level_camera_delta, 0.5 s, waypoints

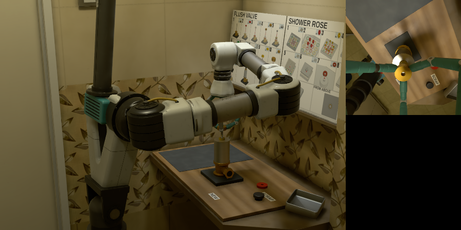R 163 550 1653, 0 100 0, 79 0 -62, 26, tips 0 -19 167, 16 10 167, -17 10 167. Camera 727, -1 27 96, 100 2 0

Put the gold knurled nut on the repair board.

R475533558500500500485t500507497i491495495m509495495
